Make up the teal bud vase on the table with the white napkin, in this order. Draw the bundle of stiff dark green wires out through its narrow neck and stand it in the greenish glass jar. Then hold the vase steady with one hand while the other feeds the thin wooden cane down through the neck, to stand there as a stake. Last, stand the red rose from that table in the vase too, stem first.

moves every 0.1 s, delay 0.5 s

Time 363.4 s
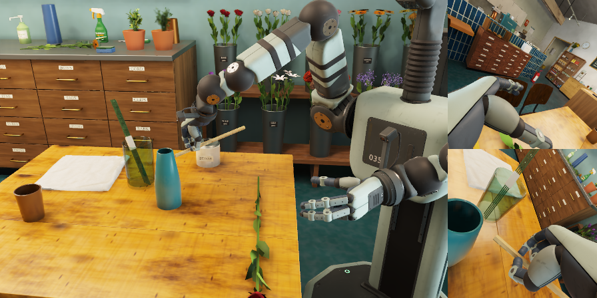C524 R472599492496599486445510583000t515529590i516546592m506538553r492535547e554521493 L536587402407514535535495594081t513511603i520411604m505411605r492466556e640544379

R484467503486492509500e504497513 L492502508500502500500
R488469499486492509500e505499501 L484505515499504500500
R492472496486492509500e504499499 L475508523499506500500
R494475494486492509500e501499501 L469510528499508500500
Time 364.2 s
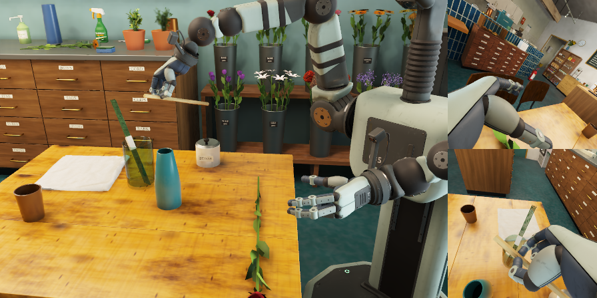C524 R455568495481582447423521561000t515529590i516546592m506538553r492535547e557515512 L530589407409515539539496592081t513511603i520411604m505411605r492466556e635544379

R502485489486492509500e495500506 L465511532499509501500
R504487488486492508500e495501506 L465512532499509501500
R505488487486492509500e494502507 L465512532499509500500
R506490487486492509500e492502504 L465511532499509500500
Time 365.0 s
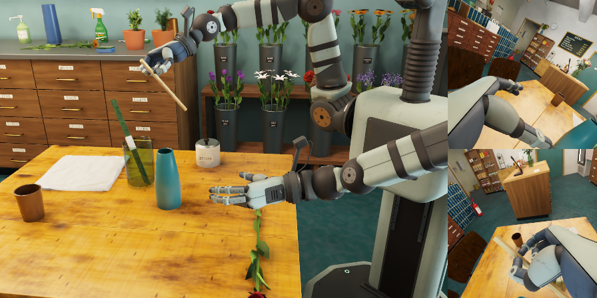C524 R454551485481547414406517530000t515529590i516546592m506538553r492535547e556515516 L498600436423516562563498578081t513511603i520411604m505411605r492466556e599553390

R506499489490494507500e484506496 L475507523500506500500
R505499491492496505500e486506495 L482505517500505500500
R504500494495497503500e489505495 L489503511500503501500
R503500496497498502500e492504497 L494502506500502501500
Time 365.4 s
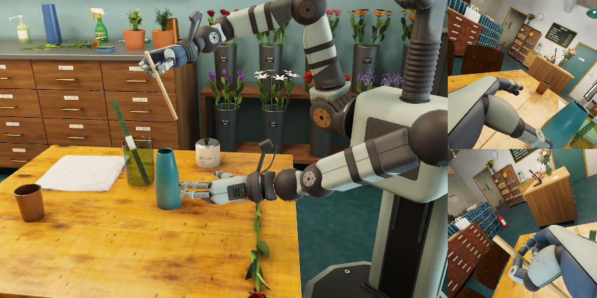C524 R457547477489523403401507513000t515529590i516546592m506538553r492535547e550517516 L480606452434517573574499567081t513511603i520411604m505411605r492466556e583563404

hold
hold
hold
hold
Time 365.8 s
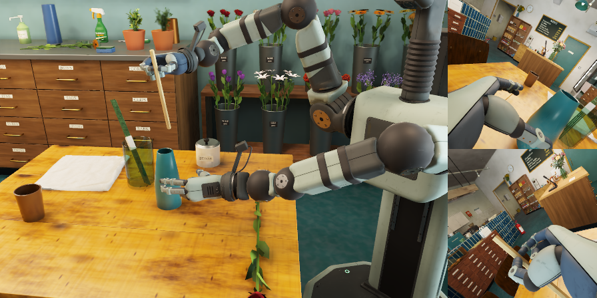C524 R458547474494510401400501506001t515529591i516546592m506538553r491536546e546519514 L471609460440517578579499561081t513511603i520411604m505411605r492466556e577569410

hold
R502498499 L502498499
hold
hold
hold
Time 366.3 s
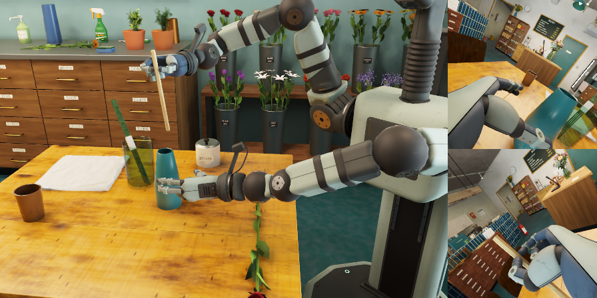C524 R459547473495508400400500505001t515529591i516546592m506538553r491536546e544520514 L470610461441517579580500560081t513511603i520411604m505411605r492466556e576572412

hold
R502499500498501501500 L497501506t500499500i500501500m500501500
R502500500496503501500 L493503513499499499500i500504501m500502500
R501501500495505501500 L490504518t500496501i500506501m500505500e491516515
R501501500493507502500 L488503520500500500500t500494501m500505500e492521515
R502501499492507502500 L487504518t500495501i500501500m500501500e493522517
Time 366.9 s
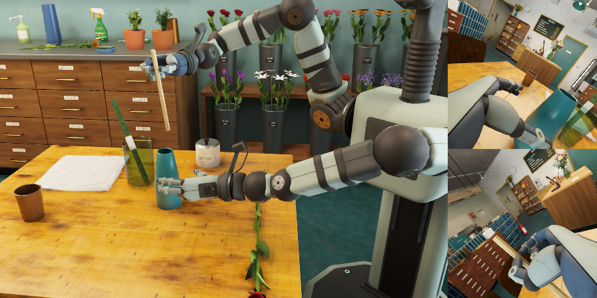C524 R459547473495508400400500505001t515529591i516546592m506538553r491536546e544519514 L470609461441517579580500560081t513511603i520411604m505411605r492466556e576571412

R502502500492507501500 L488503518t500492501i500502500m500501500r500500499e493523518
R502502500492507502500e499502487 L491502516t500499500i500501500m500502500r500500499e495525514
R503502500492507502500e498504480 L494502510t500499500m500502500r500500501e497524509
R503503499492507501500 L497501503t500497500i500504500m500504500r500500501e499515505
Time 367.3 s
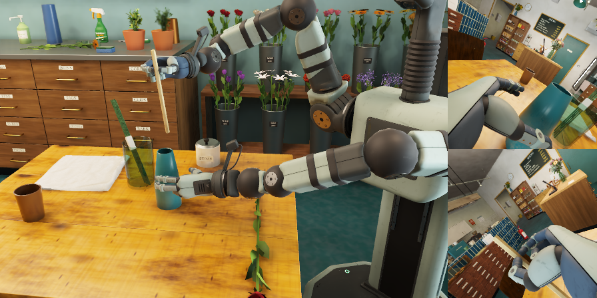C524 R458547473488500401401499512001t515529591i516546592m506538553r491536546e545519512 L466611468441518579580499560079t513507604i520417605m505415605r492466556e573577418

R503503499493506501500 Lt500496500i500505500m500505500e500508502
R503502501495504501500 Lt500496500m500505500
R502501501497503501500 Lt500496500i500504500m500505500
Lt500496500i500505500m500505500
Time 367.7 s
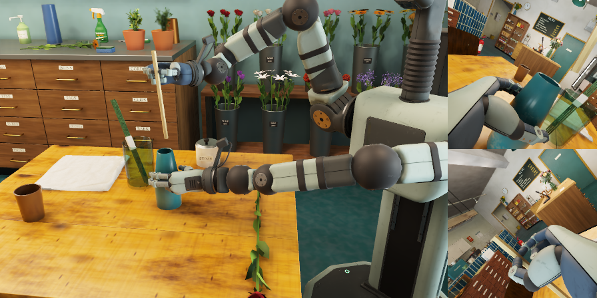C524 R458548473478487403403499523001t515529591i516546592m506538553r491536546e546520507 L461613474441518579580499560072t513502605i520418605m505417605r492466555e571587423

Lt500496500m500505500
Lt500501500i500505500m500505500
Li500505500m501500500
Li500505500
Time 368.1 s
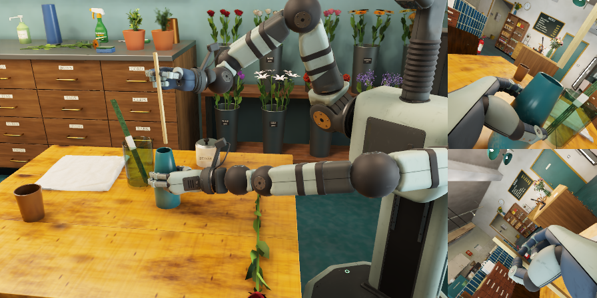C524 R459549473471479407405500530001t515529591i516546592m506538553r491536546e546520505 L460613475441518579580500560062t513498605i520424605m505422605r492466556e571589423

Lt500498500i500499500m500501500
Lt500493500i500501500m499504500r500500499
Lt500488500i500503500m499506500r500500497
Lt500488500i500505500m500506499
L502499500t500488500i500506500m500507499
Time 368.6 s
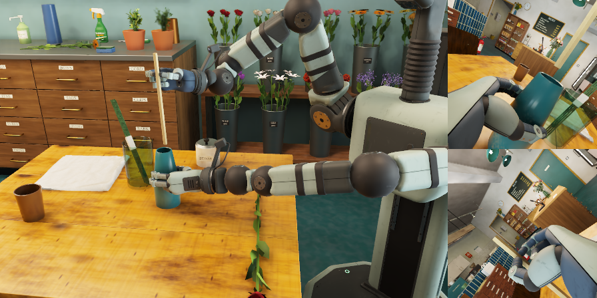C524 R459549473471479407405499530001t515529591i516546592m506538553r491536546e546520505 L460613475441518579580499560057t513498605i520429605m505426605r492466556e571589424

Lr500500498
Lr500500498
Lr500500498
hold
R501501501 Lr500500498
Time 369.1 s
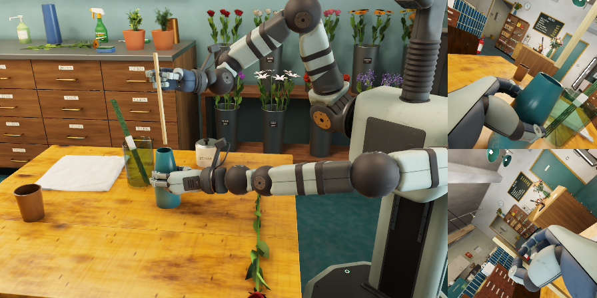C524 R459549473471479407405499530001t515529591i516546592m506538553r491536546e546520505 L460613475441518579580499560055t513496605i520430605m505427605r492466553e571589424

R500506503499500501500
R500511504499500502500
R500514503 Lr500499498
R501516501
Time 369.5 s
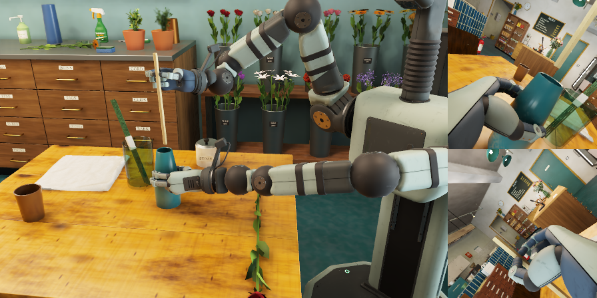C524 R459549473471479407405499530001t515529591i516546592m506538553r491536546e546520505 L460613475441518579580499560054t513496605i520431606m505428605r492466551e571588423

R501518500500501500500
R500522501500502499500e482510513
R500527500500502499500e477512525 Li499505499r500499499
R500530501499503499500e473517530
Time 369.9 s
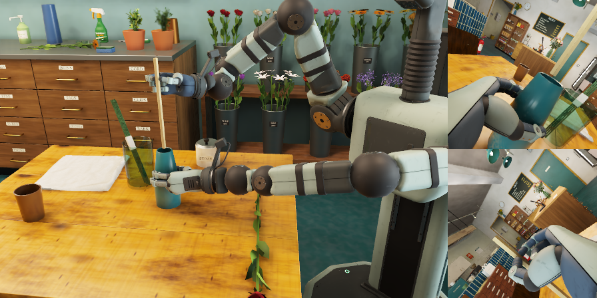C524 R458554474471478407405498530001t515529591i516546592m506538553r491536546e541522507 L460613475441518579580499560054t513496605i520431606m505428605r492466549e571588423

R499532501499504498500e470522530
R499533500500503498500e470527530
R499532500500503499500e470533530
R499528501500503499500e475533527
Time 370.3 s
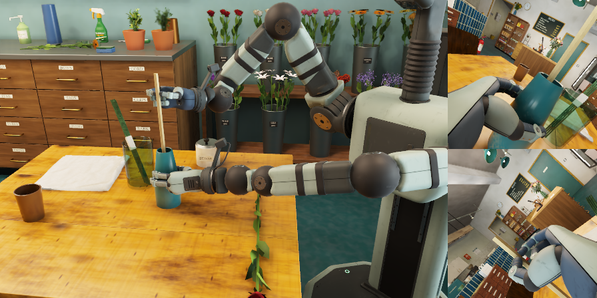C524 R457562474469478407405499532001t515529591i516546592m506538553r491536546e535525510 L460613475441518579580499560054t513496605i520431606m505428605r492465548e571589423

R499523502500502499500e481529522
R500517501500501499500e486524516
R500512500499500499500e491517511
R501507500499500499500t500503499i501496498e495510507
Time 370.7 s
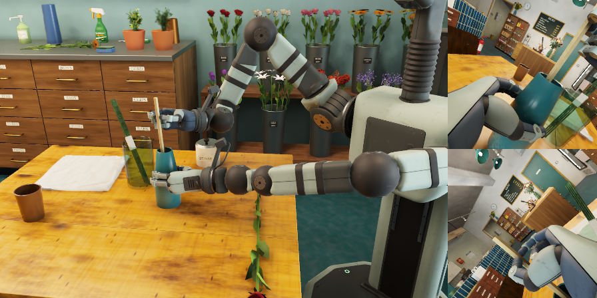C524 R456579475463478410407502538001t515529591i516546592m506538553r491536546e520538527 L460613475441518579580500560054t513496605i520431605m505428605r492464547e571589423

Rt499500500i500499500
R501500500t500499500i500501500
hold
Rt501499500i500502500
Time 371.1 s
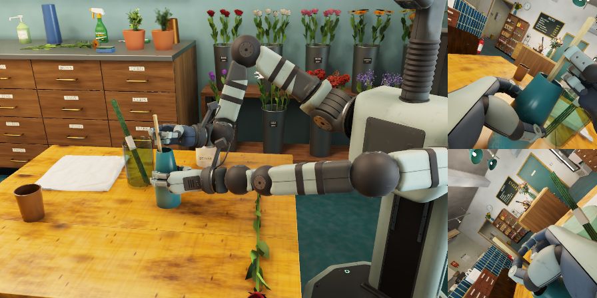C524 R455587475460478411408504540001t515529591i516546592m506538553r491536546e514546534 L460613475441518579580499560054t513496605i520431605m505428605r492464547e571588423

Rt500498500i500502500
Rt500495500i499505500
Rt499492501i499509500m500499504r500499504
Rt499490500i499512499m500498506r500499505
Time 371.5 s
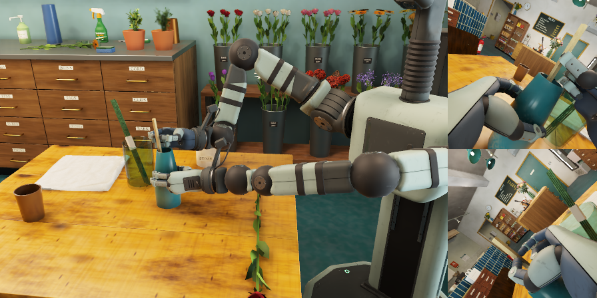C524 R455589475460478411408505540002t515527591i515547592m506538553r491536546e513549536 L460613475441518579580500560054t513496605i520431605m505428605r492464547e571588423

Rt499491500i499511499m500499507r500500505
Rt499496499m500500505r501499504
Ri499503500m500501504r501499504
hold
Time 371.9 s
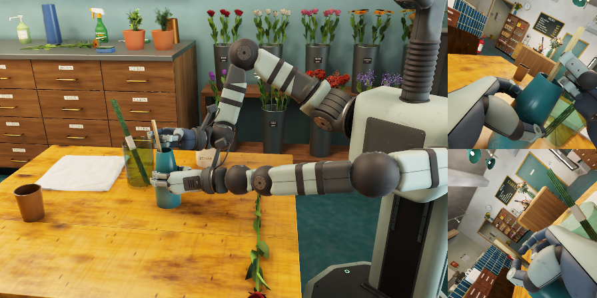C524 R455589475460478411408505540009t515523591i515552592m506537553r491536547e513549536 L460613475441518579580499560054t513496605i520431605m505428605r492464547e571589423

Rr500499502
hold
hold
R505496508e503501513 Lt500494500i500502500m500503500
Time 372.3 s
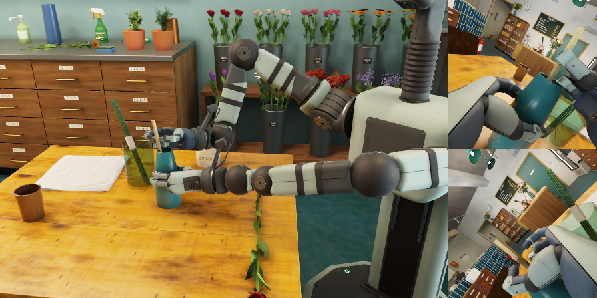C524 R455589475460478411408505540022t514515591i514563591m506536560r492535553e513549536 L460613475441518579580500560054t513496605i520431605m505428605r492464547e571589423

R510494516501499500500e508498524 Lt500501500i500501500m500501500
R515491522505499499500e517484516 Li500499500m500499500
R518490524509498498500e525470505 L503499499
R518490519510498498500e526468497 L508497493t499500500i500498500m500498500
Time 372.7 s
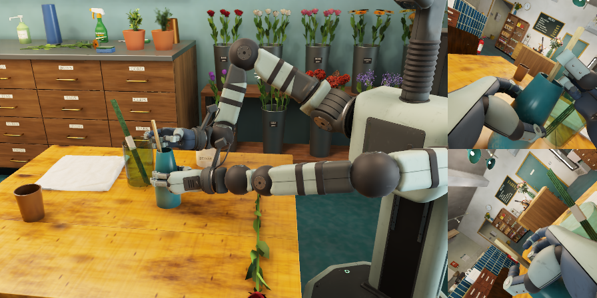C524 R455589475460478411408505540022t514516590i514563591m506537562r492534555e513549536 L460613475441518579580499560054t513496605i520431605m505428605r492464547e571589423

R515493514510498498500 L512495486t500501500
R511495508508499498500 L516494479t500505500i500495500m500495500
R507496505505499499500 L519494476t500508500i500488500m500491500r500501504
R504498503503500500500 L516494480t500510499i500487500m500489500
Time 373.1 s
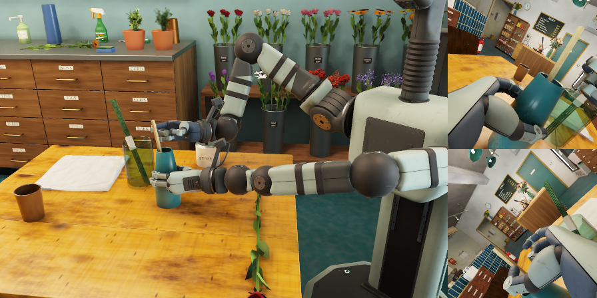C524 R460586484461485409408504539022t513516590i514563591m506537562r492534555e520542543 L461613475441518579580499560057t513498605i520430605m505427605r492464547e571588423

R502499501501500500500 L511496488t500508498i500490500m500489500r500501504
L506498495i500494500r500501505
Li500496499m500496500
L501499499
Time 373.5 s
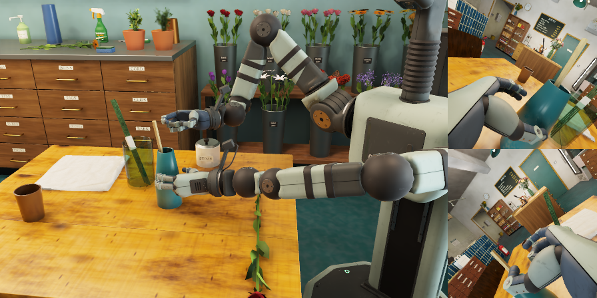C524 R464584488463496407407502537022t513516590i514563591m506537562r492534555e528533541 L466611468441518578580500560063t513501605i520426605m505424605r492464547e573585415

Lt500501500r500500502
Lr500500501
L501499500
L500499500
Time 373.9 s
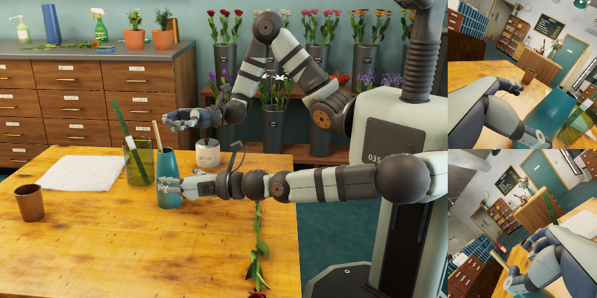C524 R465584489463498407407501537022t513516590i514563591m506537562r492534555e529532540 L470610463441518579580499560081t513510603i520412605m505411605r492466553e577582407

hold
hold
hold
hold
hold
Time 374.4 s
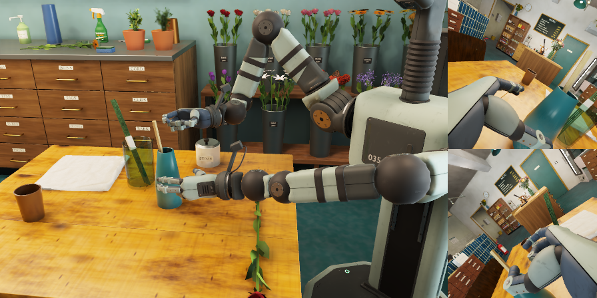C524 R465584489463498407407501537022t513516590i514563591m506537562r492534555e529532540 L469610463441518579580500560081t513511603i520414605m506411605r492466555e576582407

Rt500498505i500504506m499500506
Rt501490512i501513513m499503522
Rt501481513i503521512m499524538
Rt500479507i505518506m499544534
Rt499484501i505509501m500547519
Ri504505499m502530504
Rm502515500
Rt499498500m501506500
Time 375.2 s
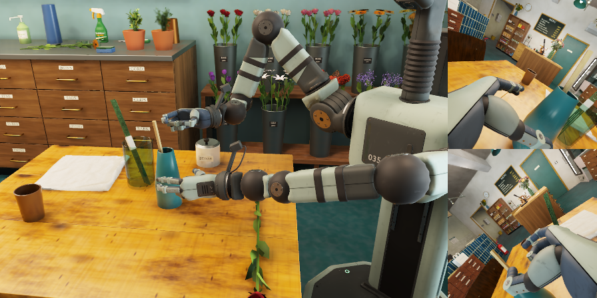C524 R465584489463498407407501537033t514510599i514573602m505537577r492534555e529532540 L469610463441518579580499560081t513511603i520414605m506411605r492466555e576583407

hold
hold
hold
hold
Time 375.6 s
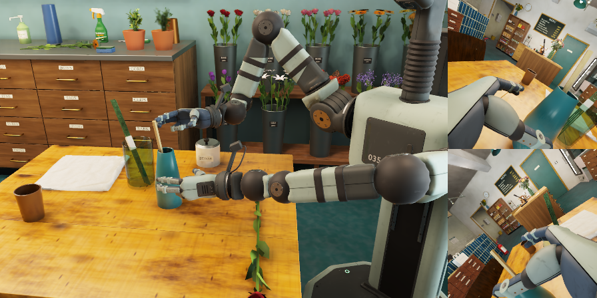C524 R465584489463498407407501537081t513491603i519587605m504584605r492534555e529532540 L469610463441518579580499560081t513511603i520414605m506411605r492466555e576583407

hold
hold
hold
hold
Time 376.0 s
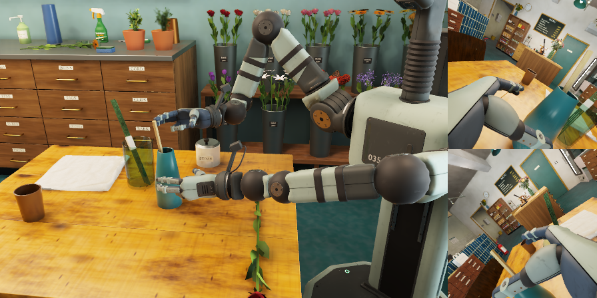C524 R465584489463498407407501537081t512489603i520589604m505590605r492534555e529532540 L469610463441518579580499560081t513511603i520413605m506411605r492466555e576583407

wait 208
Re501502508
Re503504517
Rt500501500i500496501m500499500e503505518
R503500497502499499500t500504501i500491501m500495500 L506498495499500500500
R506502493506499499500t500507501i500489501m500492500 L513497489498500499500
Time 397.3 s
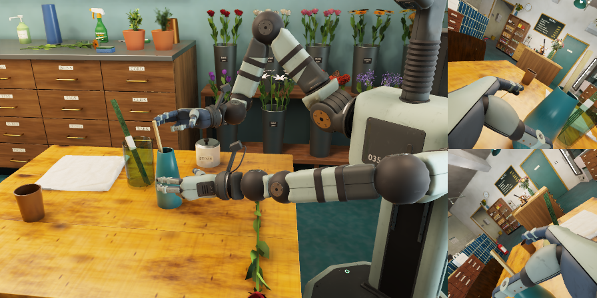C524 R465584489463498407407501537081t512489603i520589604m505590605r492534555e529532540 L469610463441518579580499560081t513511603i520412605m506411605r492466555e576583407

R511504486510498498500t500510501i500489500m500490500 L523494481497501498500
R514506481513498497500t500511500i500490500m500489500e513481472 L532491475496502497500
R515508478516498497500t500511500i500489500m500489500 L538489470495502496500
R515509477517497496500t500511500i500489500m500489500 L540489469494502496500
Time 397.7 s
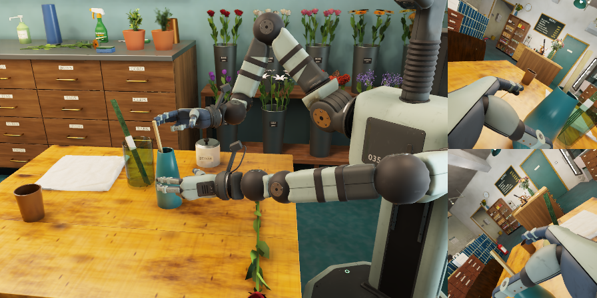C524 R465584489463498407407502537081t512490603i520587605m505589605r492534555e531532545 L469610463441518579580500560081t513511603i520412605m506411605r492466555e577582406

R514510476517497496500t500511500i500489500m500489500 L540490469494502496500
R512510474517497496500t500511500i500495500m500489500 L540489468494502496500
R510510472517497496500t500509500i500496500m500495500 L540489468494502496500
R508510470517498496500t500503500m500495500 L541489468495502496500
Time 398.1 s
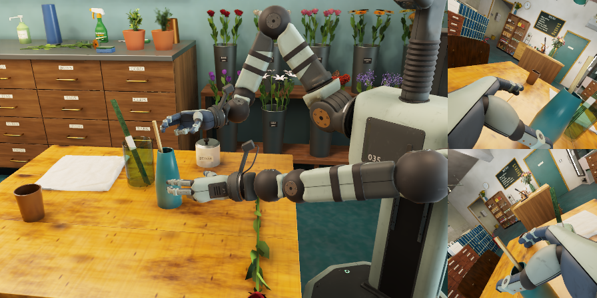C524 R468587483465512407406500535064t513500605i520574605m505578605r492534555e535527538 L478608455442523578581500559081t513511603i520412605m506411605r492466555e583576397

R506510468516498497500t500503500 L541489469495502495500
R505511467515497497500t500503500i500498500e525510455 L540490469494502495500
R505512468515497496500t500499500i500499500e519508471 L539490469494502496500
R506512469516498496500t500501500i500501500e514505483 L539489469494502496500
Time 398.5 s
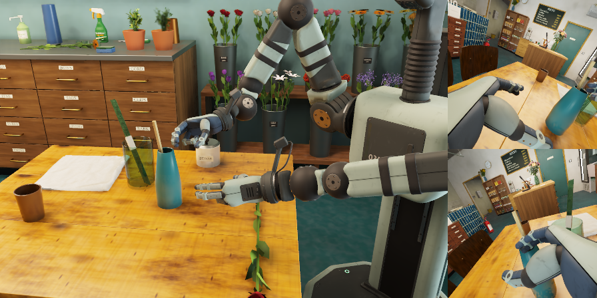C524 R475592471472541413404496529035t512515604i520562605m505563605r492534555e550518508 L498603439447535577582500557081t513511603i520412605m506411605r492466555e604562381

R508510470516498497500i500501500e510503489 L540489469494502496500
R510510471516497497500t500501500e506504491 L540490469494502496500
R513511473516497496500e503504492 L540490469494502495500
R515512474516497496500e501504493 L539490469494502495500
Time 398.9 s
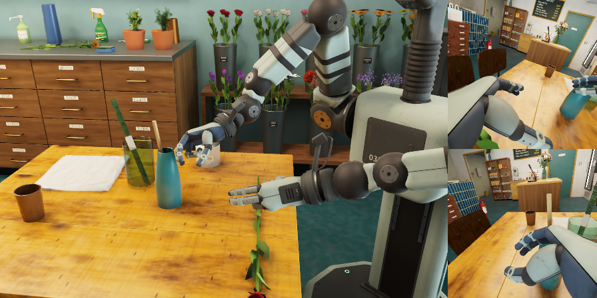C524 R477597458477560423403494525029t512518605i520560605m505560605r492534555e559521491 L514600427451544575583499555081t513511603i520412605m506411605r492466555e619556376

R519511478516497496500e501503493 L539489470494502496500
R524511481517497496500e502503494 L538490470494502496500
R532510488517497497500e504501497 L533491474495502496500
R539511495517497497500e505499501 L527493479496502496500
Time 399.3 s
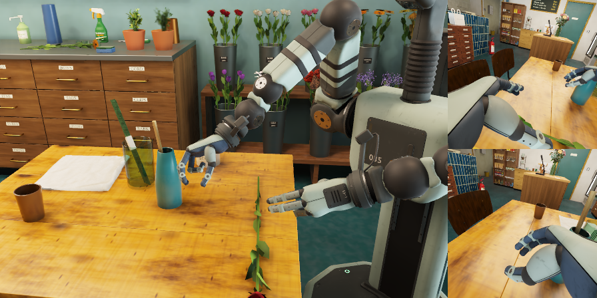C524 R481603445483578439402494520028t513519605i520560605m505560605r492534555e564522485 L532596413456553572585499553081t513511603i520412605m506411605r492466555e641554372

R542512500516497496500e503499502 L520494486497501497500
R543515503514497496500e500500500 L513496492
R535519503511498497500e493503496 L506498496499500499500
R524522503508499498500e486507491
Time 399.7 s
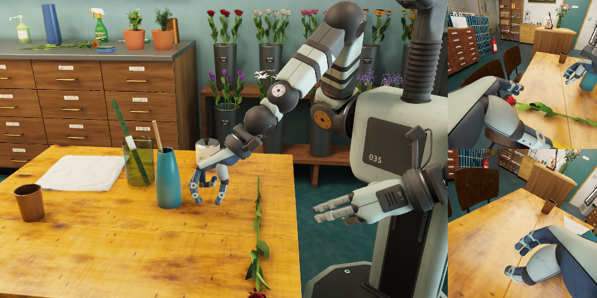C524 R491610434492593464401496514028t512519605i520560605m505560605r492534555e566524482 L552591397462563568586498550081t513511603i520412605m506411605r492466555e664558374

R513521502505499499500e485508491
R505515501e487508492
R501508501
hold
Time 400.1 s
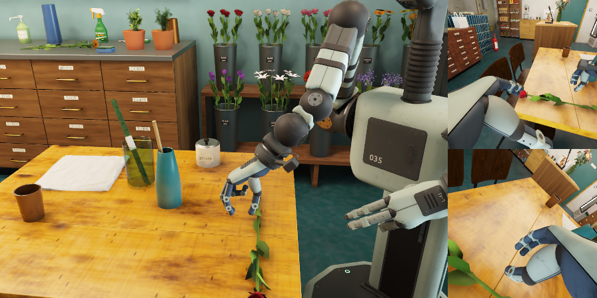C524 R508615434497599484400498509028t512519605i520560605m505560605r492534555e568523483 L560590391465566566587497549081t513511603i520412605m506411605r492466555e669560375

R500500501
hold
hold
hold
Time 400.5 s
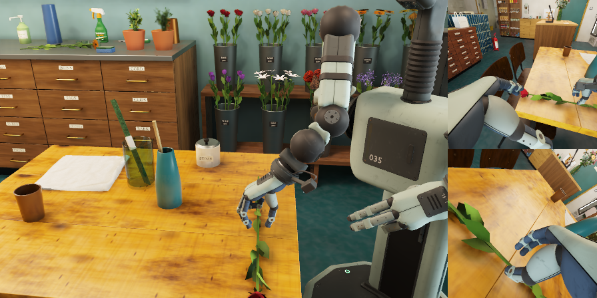C524 R515625435499600492400499508028t512519605i520560605m505560605r492534555e561526480 L560590390465567566587496549081t513511603i520412605m506411605r492466555e669560375

L500499502
R499500502
L499499502
hold
R500499501
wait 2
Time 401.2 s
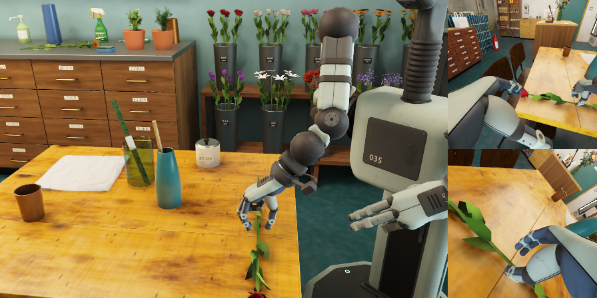C524 R515625435499600492400499508028t512519605i520560605m505560605r492534555e561526480 L560589391465567566587496549081t513511603i520412605m506411605r492466555e669560375

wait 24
R500500501t500502500i500498500m500498500
R500502501t500503500i500499500m500499500
R500504501t501507498i500497499m500497499r500500498e492503498
R500505501t500501500i500501500m501500500r500501500e489504499
R500505501499500500500t500503500i500498500m500498500e490504498
R500505501t499498501i500500501m500499501r500500501e492503498
